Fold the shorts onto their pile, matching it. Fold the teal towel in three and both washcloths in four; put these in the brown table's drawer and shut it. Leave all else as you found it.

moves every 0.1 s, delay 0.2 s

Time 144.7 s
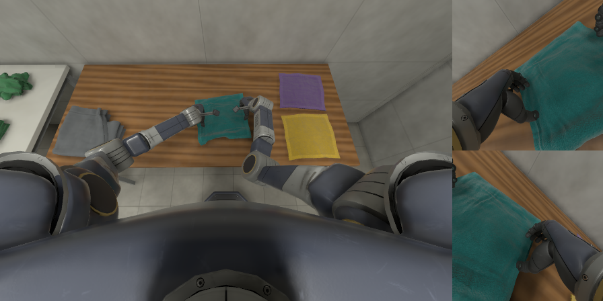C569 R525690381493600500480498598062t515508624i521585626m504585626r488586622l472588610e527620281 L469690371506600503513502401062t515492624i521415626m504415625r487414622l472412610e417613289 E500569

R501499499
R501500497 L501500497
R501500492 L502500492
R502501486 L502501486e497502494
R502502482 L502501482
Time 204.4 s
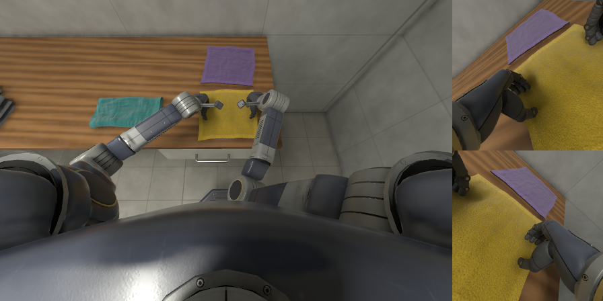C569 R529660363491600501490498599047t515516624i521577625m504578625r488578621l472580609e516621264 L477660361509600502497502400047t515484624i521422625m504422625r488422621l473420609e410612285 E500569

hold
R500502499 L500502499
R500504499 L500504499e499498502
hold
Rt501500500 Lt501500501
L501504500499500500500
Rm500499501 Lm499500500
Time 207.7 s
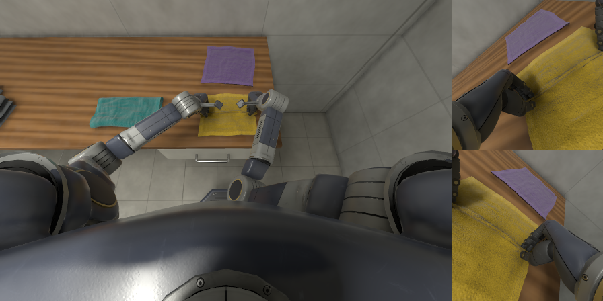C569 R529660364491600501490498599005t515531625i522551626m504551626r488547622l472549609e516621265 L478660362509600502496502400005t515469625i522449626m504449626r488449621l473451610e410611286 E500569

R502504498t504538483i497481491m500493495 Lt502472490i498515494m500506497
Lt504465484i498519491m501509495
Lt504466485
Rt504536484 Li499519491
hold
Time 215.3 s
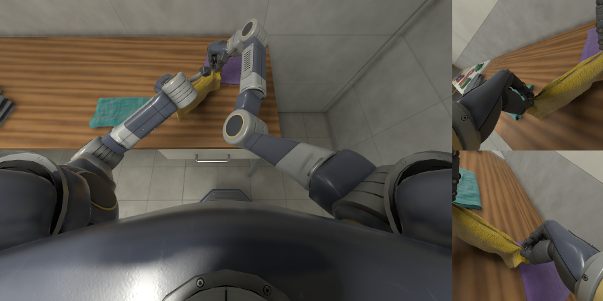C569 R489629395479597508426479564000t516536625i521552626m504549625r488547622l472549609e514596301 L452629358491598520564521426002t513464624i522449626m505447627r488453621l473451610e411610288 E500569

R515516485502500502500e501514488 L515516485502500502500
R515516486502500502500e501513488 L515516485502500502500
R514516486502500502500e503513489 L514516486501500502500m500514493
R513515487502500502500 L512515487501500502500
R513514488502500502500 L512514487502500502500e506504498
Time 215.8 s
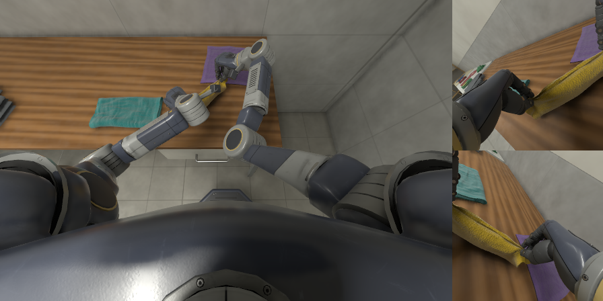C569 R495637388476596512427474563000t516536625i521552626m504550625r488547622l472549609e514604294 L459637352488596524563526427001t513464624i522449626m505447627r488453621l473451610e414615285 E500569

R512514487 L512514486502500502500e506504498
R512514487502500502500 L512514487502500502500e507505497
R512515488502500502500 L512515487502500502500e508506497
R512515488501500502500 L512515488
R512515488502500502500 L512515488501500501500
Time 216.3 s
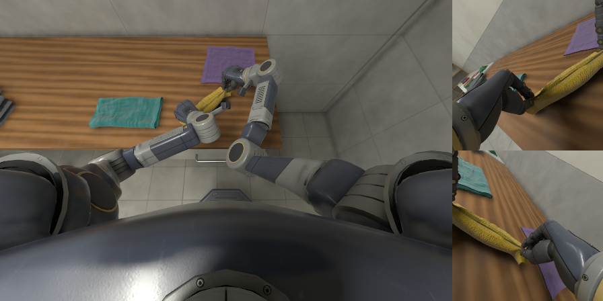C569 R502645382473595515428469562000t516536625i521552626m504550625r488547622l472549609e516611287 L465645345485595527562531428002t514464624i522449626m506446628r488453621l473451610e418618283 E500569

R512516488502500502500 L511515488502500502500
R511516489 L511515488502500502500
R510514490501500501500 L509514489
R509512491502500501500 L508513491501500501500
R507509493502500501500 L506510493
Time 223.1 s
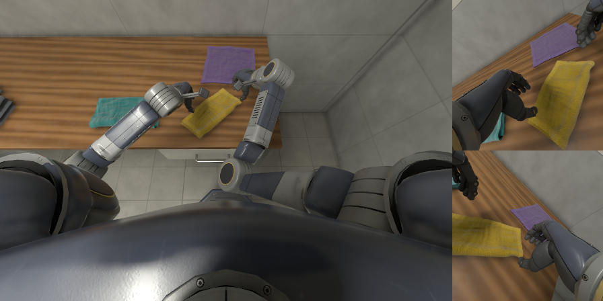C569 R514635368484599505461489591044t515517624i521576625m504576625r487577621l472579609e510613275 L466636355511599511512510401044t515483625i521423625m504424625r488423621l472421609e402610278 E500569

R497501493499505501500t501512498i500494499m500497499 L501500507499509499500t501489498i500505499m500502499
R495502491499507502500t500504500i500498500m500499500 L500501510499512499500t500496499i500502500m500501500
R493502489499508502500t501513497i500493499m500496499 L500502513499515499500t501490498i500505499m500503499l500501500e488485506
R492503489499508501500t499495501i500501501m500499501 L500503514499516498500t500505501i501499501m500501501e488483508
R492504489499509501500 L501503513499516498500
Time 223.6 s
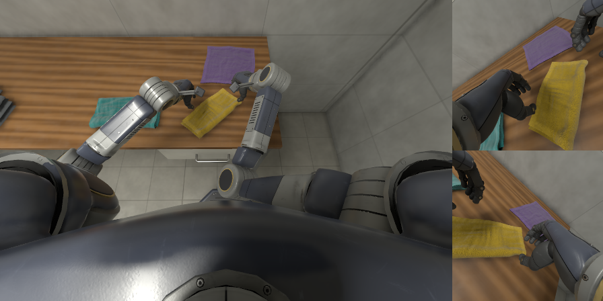C569 R512636365483598505469490594035t515524624i521573625m504575625r487575621l472577609e509614271 L466637358513599508497508400036t515476623i520426625m504425625r488425621l473423609e400607278 E500569

R493505490498509502500 L501504512499516498500
R492504491498509502500 L502505511499516498500
R492505491499509501500 L503505509498516499500
R492506492499508501500 L503505508498516499500
R492507493498508502500 L502506507499516498500
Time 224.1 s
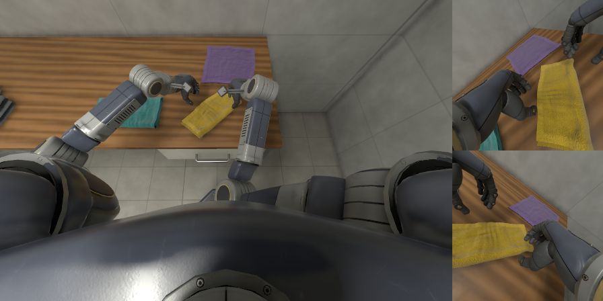C569 R507639360481598505486492599039t514520624i521573626m504574625r487575621l472577609e508616262 L467639366518598500467506406040t515480624i521425626m504426626r488425621l473423609e395599283 E500569

R491507494498509502500 L503506506499517498500
R491507495499509501500e493494489 L503506505499517499500e505494512
R491507496499510501500 L504507503499516499500e507496513
R489507496500511502500 L508507502499516499500
R488508496500511501500 L511508502500516499500
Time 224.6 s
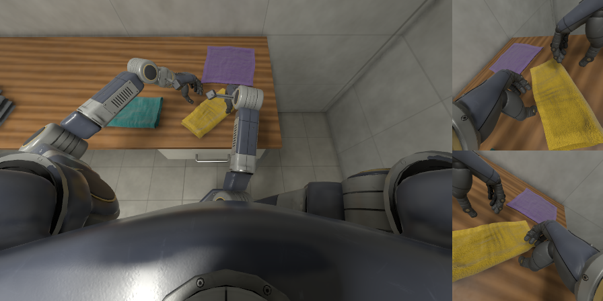C569 R502643357480598506503495600039t514520624i521573626m504574625r487575621l472577609e506615254 L468643369519598491439504421040t515480624i521425626m504426626r488425621l473423609e396594290 E500569

R488509496500511501500 L514509501500517500500
R487510497500512501500 L515510501500517500500
R488512497500512501500 L515511501499516499500
R491513498500511501500 L513513500499516499500
R494513498501510501500 L510513500500514500500
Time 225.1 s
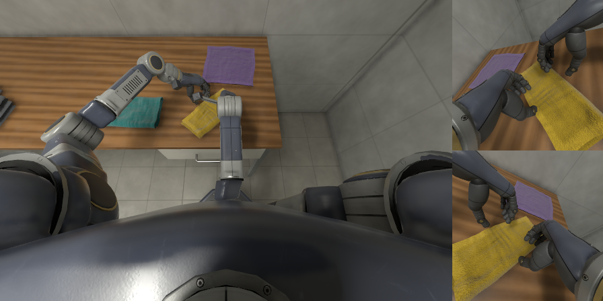C569 R495648356479597510525495597039t514520624i521573626m504574625r487575621l472577609e502612248 L474648370517597484417505444040t515480624i521425626m504426626r488425621l473423609e404595298 E500569

R498513498501508501500 L506513500500511500500
R500513498500505500500 L502513499500506500500
R501512499 L501512498e506501503
R501508499 L501507499
L500502499
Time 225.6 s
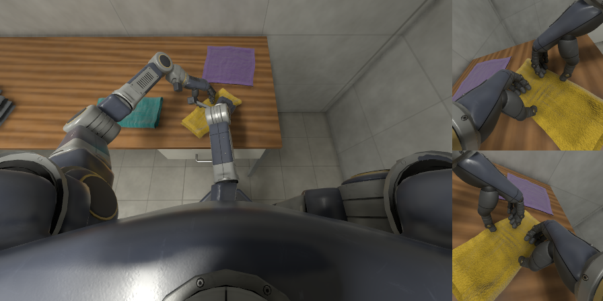C569 R492656355480597514539495592039t514520624i521573626m504574625r487575621l472577609e501611245 L477656370514597479408505461040t515480624i521425626m504426626r488425621l473423609e414596304 E500569

hold
hold
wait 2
L501498500
hold
hold
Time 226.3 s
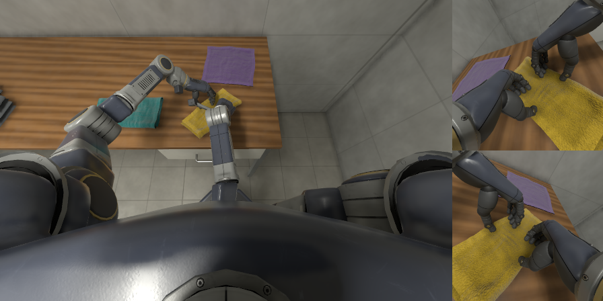C569 R492658355480597514539495592039t514520624i521573626m504574625r487575621l472577609e502611245 L477658370514597480408505461040t515480624i521425626m504426626r488425621l473423609e414597304 E500569

hold
R501501499 L500501499
R501503499 L500503499
R501505499 L501505499
R501506499 L502505499
R501506499t501499500 L501504499
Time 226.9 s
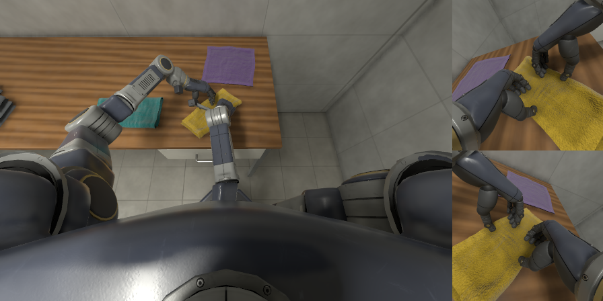C569 R492658355480597514539495592039t514520624i521573626m504574625r487575621l472577609e502612245 L477659371514597480408505461040t515480624i521425626m504426626r488425621l473423609e414597305 E500569

R501505499 L501504499
Rm500501500 Lt499500500
hold
Rt500497501
Lr499500501
Rt500502501i500495500m500497501r500496500l500495500 Lt499496500i500505500m500504500r499504501l500504500
Rt500504500i500494500m500496500r500495500l500494500 Lt500495500i500506500m500505500
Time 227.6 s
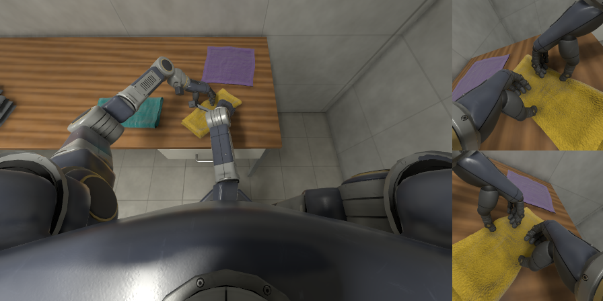C569 R492660356480597514539495592038t515521624i521573626m504574625r488575621l472577609e502612246 L477660371514597480408505461040t515481624i521425626m504426625r488426621l473423609e415597305 E500569

Rt500505500i500494500m500495500l500494500 Li500506500r500505500l500505500
Rt500506500i500494500m500495500r500495500l500495500 Lt500495500i500506500m500505500r500506500l500505500
Ri500494500m500495500r500495500l500495500 Lt500495500i500506500m500505500r500506500l500505500
Rt500505500i500494500m500495500l500495500 Li500506500m500505500r500506500l500505500
Rt499506500i500494500m500494500r500495500l500495500 Lt499495500i500507500m500506500r500506499l500505500
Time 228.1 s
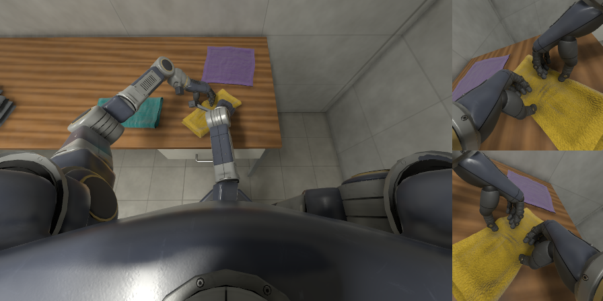C569 R492660356480597514539495592028t516525625i521566626m504569626r488571621l472570609e502612246 L478660371514597480408505461030t516477625i521433626m504431625r487430622l472430609e415597305 E500569

Rt499506500i500494500m500494500r499495500l500495500 Lt499495500i500507500m500506500r500506499l500505500
Rt499506499i500493499m500494499r499495500l500495500 Lt499495500i500507500m500506500r500506500l500505500
Rt499508499i500493499m500493499r500494500l500495500 Lt500494499i499507499m500506499r500505500l500505500
Ri500493499r500494500l501495500 Lt500494499i499508499m500507499r500505500l500506500
Ri500495500m500494500r500494499l501495500 Lt500494499i500508499r500506500l500506500
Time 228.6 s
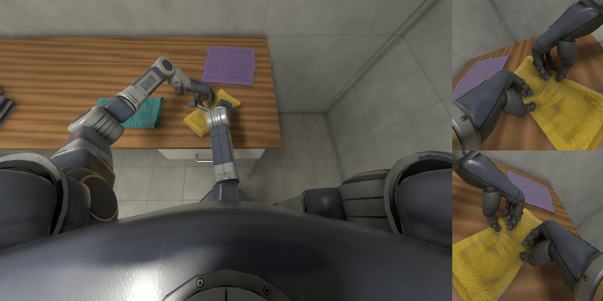C569 R492660356480597515539494592015t516531625i521557626m504564626r487566622l472562609e502612246 L478659371514597480408506461017t515471625i522442626m504436626r488437622l472437609e415597305 E500569

Rt499506500i500495500m500494500r500496499l500495500 Li500507499m500506500r500506500l500506500
Ri500495499m499493499r500499499l500496500 Lt500495500i500507498m500506499r500506500l500506500
Rt499507500i500495499m499498499l500496500 Lt500494500m500506499r500507499l501506500
Rt499508499l500495500 Lm500502499r500507499l501506500
Rt499510499l500495500 Lt501486496i499509497m500505498r500509499
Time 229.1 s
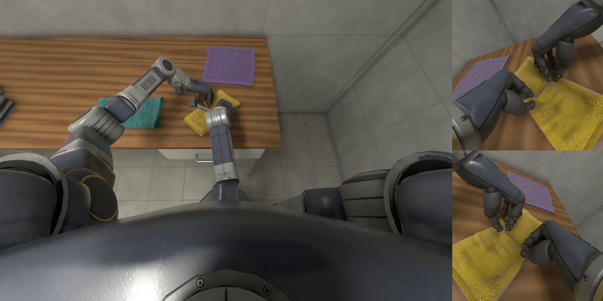C569 R492659356480597515539494592004t516536626i521549625m504561627r488563622l472555609e502612246 L478659371514597480408506461008t515468625i522448626m504442626r488443622l472446609e415597305 E500569

Rm500498499 Lt502474490i498515494m500509497
Rt500511496i499497499m500495498l500499500 Lt504465483i497521490m500512495
Rt501523490i498488495m501489496r500498499l500499500 Lm500512495r501505497
Rt503535483i497482491m501486495r500496499 Lt503466484i496521490r501505497
Rt504537482i498481490
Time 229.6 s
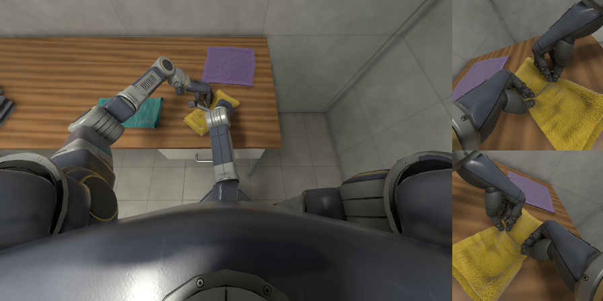C569 R492659356480597515539494592000t516540626i521549625m504561626r488564622l472549609e502612246 L478659371514597480408506461003t516465625i522449626m504444626r487450622l473451609e415597305 E500569

Lm501511495r500503499
Rt505534483r500497499
hold
R503504499499500500500 Lr501503499
hold
hold
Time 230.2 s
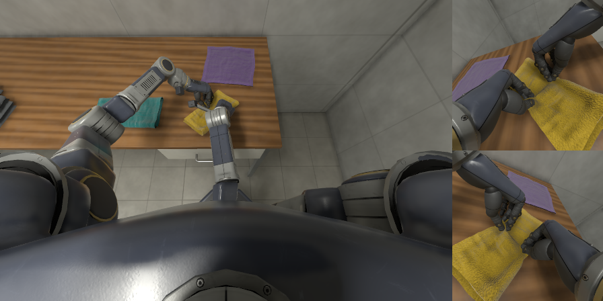C569 R492659356480597514539494592000t514544625i521549625m504559626r488560620l472549609e502612246 L478659371514597480408506461002t515464624i521449626m504445626r487452621l473451609e415597305 E500569

Lr501503498
hold
hold
Lr500502499
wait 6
R502501499 L497501500
R502498499 L497498500
R502495499e495496500 L498494500
R502491499 L499490500
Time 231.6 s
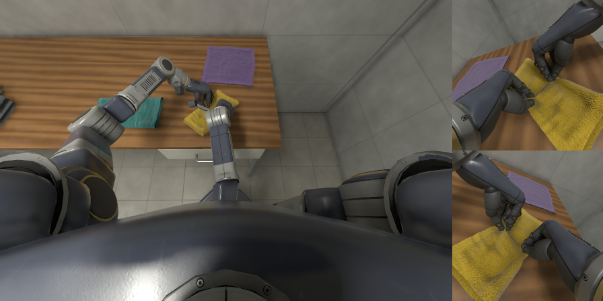C569 R492659356480597514539495592000t514545625i521550625m504559626r488560620l472549609e502612246 L478659371514597480408505461002t515464624i521449626m504445626r488452621l473451609e415597305 E500569

R501488498 L499488499
R501488498 L500488499
R502491499 L501490499
R502494499 L500494500
L500497500
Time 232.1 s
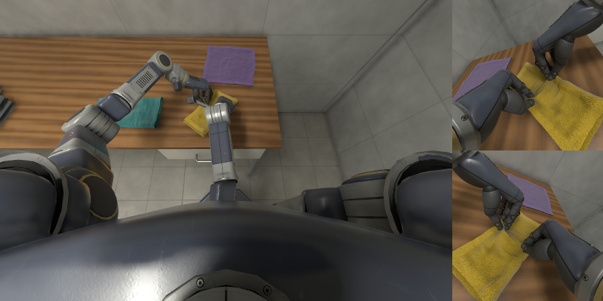C569 R492654355480597514539495592000t513545624i521550625m504559626r488559620l472549609e500610245 L478654371514597480408505461002t515464624i521449626m504446625r488452621l473451609e413596305 E500569

R501499499
hold
hold
R502493499 L501493499
R502487499 L501486499e496492502
R501480499501500500500 L500479499501500500500e493490502
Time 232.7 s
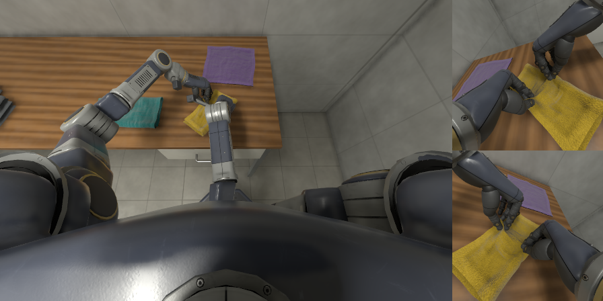C569 R492653355480597514539495592000t513546624i521550625m504559626r488559620l472549609e500610245 L477653371514597480408505461002t515464624i521449626m504446625r488452621l473451609e413595305 E500569

R501476498501500499500 L500476499501500499500e493491501
R501474498501500499500 L500474499501500499500
R500475499501499499500 L499473499501499499500
R499475501501497499500 L497474500501497499500
R498475503501496499500 L495475501501496499500
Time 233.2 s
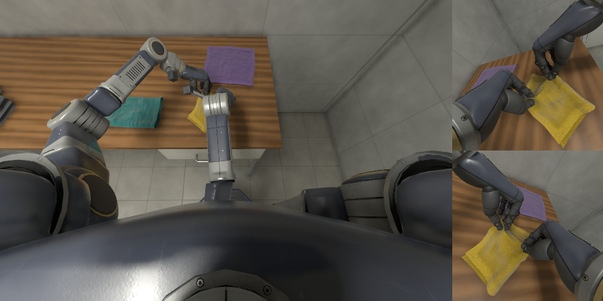C569 R492641355481597515538493592000t513546624i521550625m504559626r488559620l472549609e497606245 L477641371515597481408507461002t515464624i521449626m504446625r488452621l473451609e409591305 E500569

R497478503501496499500 L494477501501496499500
R496481503501496499500e492490506 L493480501501496499500
R497485503501497499500 L494485501
R498489502 L496489501501498500500e495493500
R500494501 L498494500
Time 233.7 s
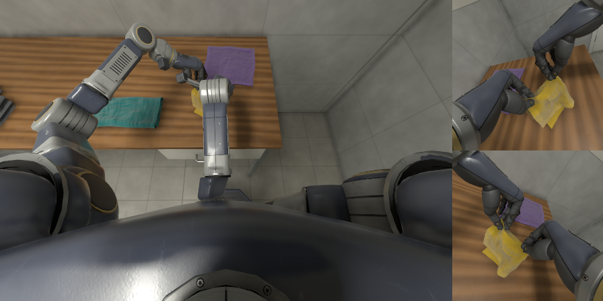C569 R490629357482597515532491594000t513546624i521550625m504559626r488559620l472549609e493602248 L474629372518597484411509454002t515464624i521449626m504446625r488452621l473451609e404588303 E500569

hold
L501499499
hold
hold
hold
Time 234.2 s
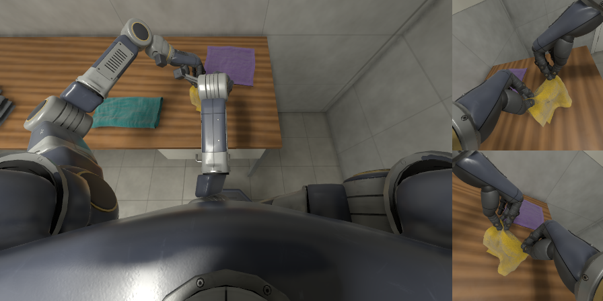C569 R489627358482597516531491595000t513546624i521550625m504559626r488559620l472549609e492600249 L473626372519597485412510453002t515464624i521449626m504446625r488452621l473451609e403586303 E500569

hold
hold
hold
hold
hold
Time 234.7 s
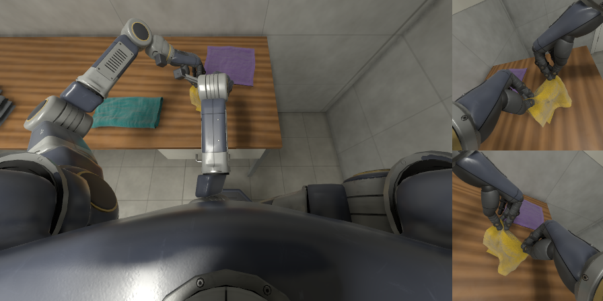C569 R489627358482597516531491595000t513546624i521550625m504559626r488559620l472549609e492600249 L473627372519597485412510453002t515464624i521449626m504446625r488452621l473451609e403586303 E500569

hold
hold
hold
hold
hold
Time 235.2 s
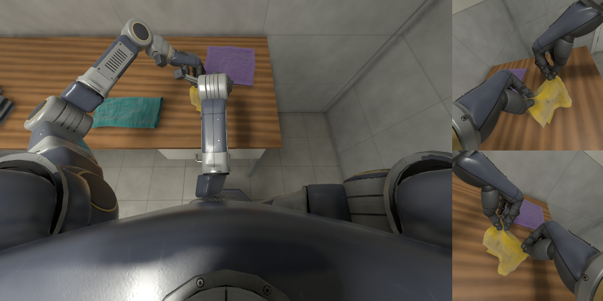C569 R489627358482597516531491595000t513546624i521550625m504559626r488559620l472549609e492600249 L473627372519597485412510453002t515464624i521449626m504446625r488452621l473451609e403586303 E500569

hold
hold
hold
hold
hold
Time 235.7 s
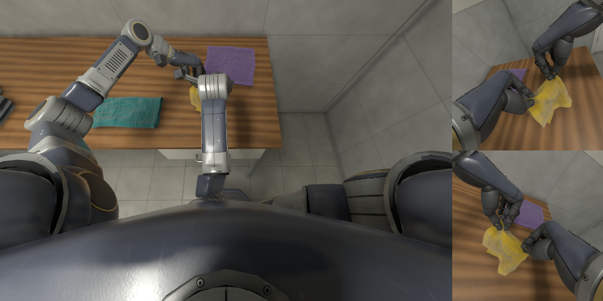C569 R489627358482597516531491595000t513546624i521550625m504559626r488559620l472549609e492600249 L473627372519597485412510453002t515464624i521449626m504446625r488452621l473451609e403586303 E500569

hold
hold
hold
hold
hold
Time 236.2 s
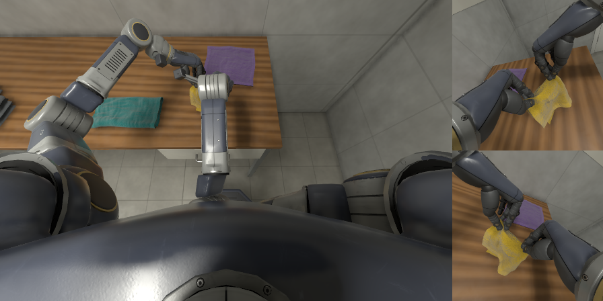C569 R489627358482597516531491595000t513546624i521550625m504559626r488559620l472549609e492600249 L473627372519597485412510453002t515464624i521449626m504446625r488452621l473451609e403586303 E500569

hold
hold
hold
R497499503501496500500 L494499501500497500500
R493499508501492500500 L487499504500493500500
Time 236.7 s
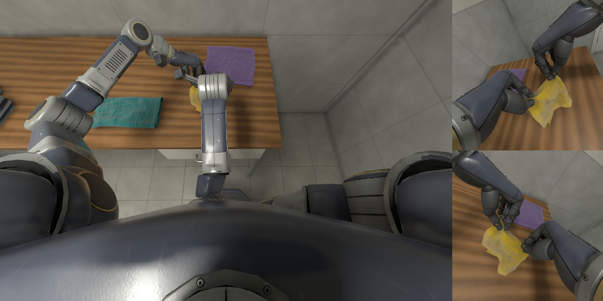C569 R489627358482597516531491595000t513546624i521550625m504559626r488559620l472549609e492600249 L473627372519597485412510453002t515464624i521449626m504446625r488452621l473451609e403586303 E500569

R488498514500489500500 L481498506501489500500
R485498517500486500500 L477498508501486500500
R484499518501485500500 L475498509501484500500
R484498519501485500500 L475499509501485500500r501503499e488498488
R484498519501485500500 L475499508501485500500
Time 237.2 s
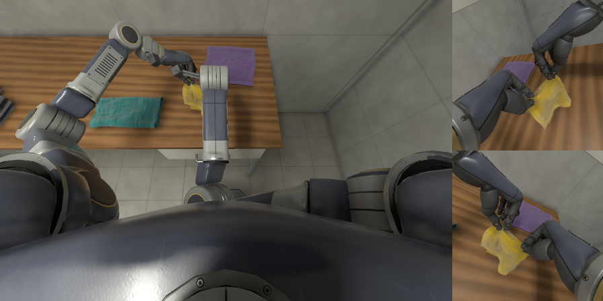C569 R483626365479597512512490599000t513546624i521550625m504559626r488559620l472549609e492600256 L464626376522597489422510438002t515464624i521449626m504446625r488452621l473451609e399587298 E500569

R483499518501485500500 L475498508501485500500
R483499518501486500500 L475499508500486500500
R484499519501487500500 L475500508500486500500
R483501519501488500500i497479490e502488525 L476501509501487501500
R483501518502489500500 L476501509501489501500
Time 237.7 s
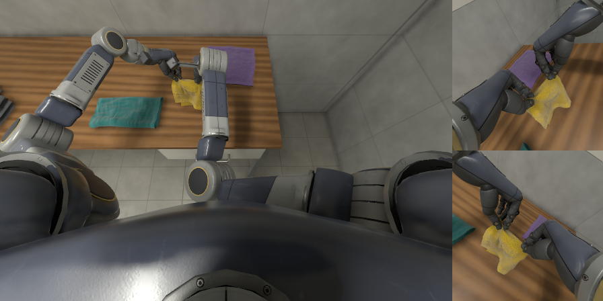C569 R472626375477597507484489598000t514546624i521550626m504559626r488559620l472549609e492596269 L451626381525597496442511419001t515464624i521449626m504446625r488452621l473451609e393587292 E500569

R485501516502490500500 L478502507501490501500
R487502514501492500500 L481502506501491501500e496498496
R491501511501494500500 L485502504501493501500e496497496
R495500508501495500500 L489501503501495500500
R499499505 L494500501500497500500
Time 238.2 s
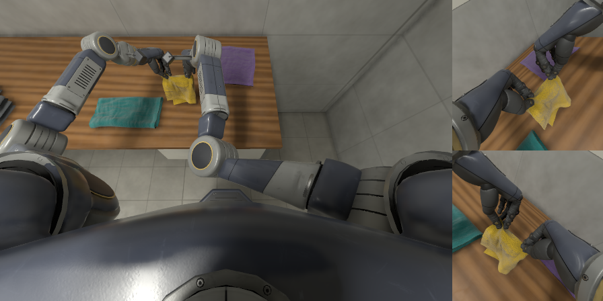C569 R462628384476597504466488593000t514546624i522550626m504559626r488559620l472549609e494591281 L440628385524597503459513410001t514464624i521449626m504446626r488452621l473451609e391587288 E500569

L497499500
hold
hold
hold
hold
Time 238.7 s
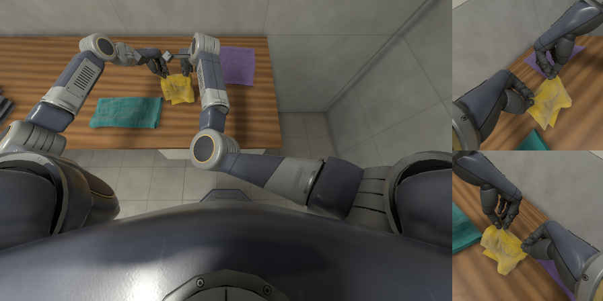C569 R460628386475597503462487592000t514546624i522550626m504559626r488559620l472549609e495590284 L438628386525597504462513408001t514464624i521449626m504446626r488452621l473451609e390587287 E500569

hold
hold
R502498500 L500498499
R501498500 L501498499
hold
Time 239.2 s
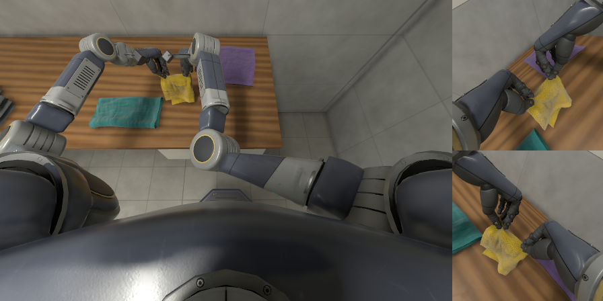C569 R460628386475597503462487592000t514546624i522550626m504559626r488559620l472549609e495590284 L438628386525597504462513408001t514464624i521449626m504446626r488452621l473451609e390587287 E500569

hold
hold
hold
hold
hold
hold
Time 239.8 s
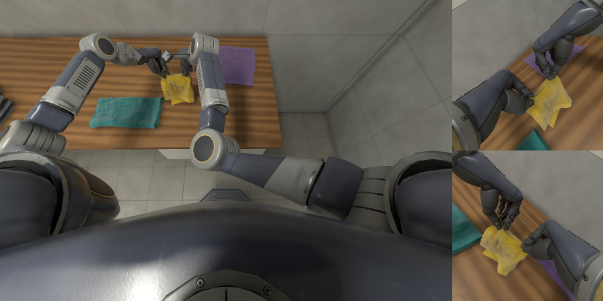C569 R460628386476597503463487592000t514546624i522550626m504559626r488559620l472549609e495590284 L438628386525597504462513408001t514464624i521449626m504446626r488452621l473451609e390587287 E500569

R502494494 L501494493
R502489488499500500500 L501489487499500501500
R502486482498500500500 L501486481498500501500
R501486477498500500500 L501486477497500500500
R502491475498500499500 L501491474497500500500
R502496474498500499500e494502482 L501497473e491498484
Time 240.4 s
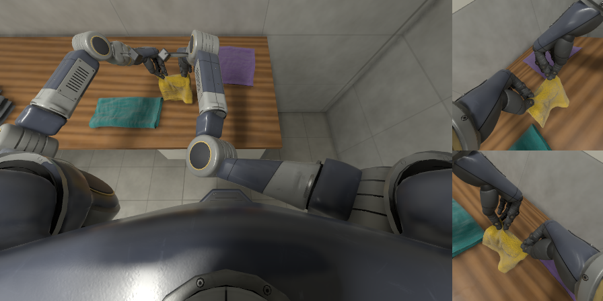C569 R460624380475597501463489592000t514546624i522550626m504559626r488559620l472549609e493590281 L438623380524597502462511408001t514464624i521449626m504446625r488452621l473451609e388586284 E500569

R502499473497500500500 L501500473498500500500
R502499472 L501499472497500500500
R502499472498500500500 L501499470
R502499471498500500500 L501499470497501501500
R502500471498500500500 L501500470
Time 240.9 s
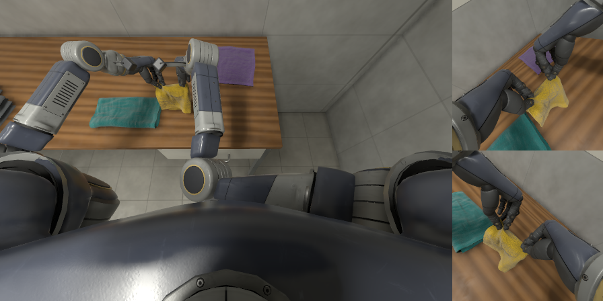C569 R460622366476597498463493592000t514546624i522550626m504559626r488559620l472549609e490593270 L438622366524597498463508407001t514464624i521449626m504446625r488452621l473451609e383586274 E500569

R502500472497500500500e498503480 L501500471497500500500e495500479
R502500472497500500500e498502480 L501500471497500500500e495498480
R501500473498500500500e500504481 L501501472497500500500e496500480
R501504476497500499500e502505483 L501503475497500500500
R502506480e502504486 L501506479497501500500
